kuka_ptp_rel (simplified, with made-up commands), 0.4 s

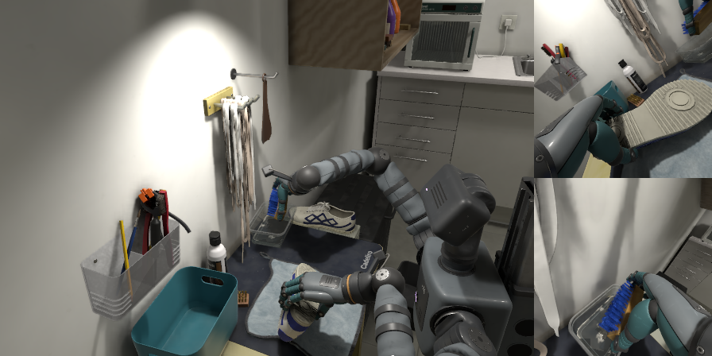R joints 139 30 -117 88 -100 106 -55, 512 -238 121, 38 -10 -92, 18 -97 18, 96, tips 3 -8 122, 21 118 117, 3 113 122, -16 111 118, -27 97 106. L joints 119 60 -77 142 68 -84 75, 392 114 73, 42 -8 -90, -89 16 -43, 59, tips 15 -8 125, 21 -81 126, 4 -84 126, -13 -85 122, -27 -80 109. Torso joints 350. Camera 317 808 766, 18 -87 -46, -98 -19 -3

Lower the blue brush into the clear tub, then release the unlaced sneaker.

R: PTP_REL {A1 -2.22, A2 0.10, A3 -1.15, A4 -2.62, A5 -1.94, A6 -2.31, A7 -1.04}
R: GRIP(94.3)
L: GRIP(44.7)
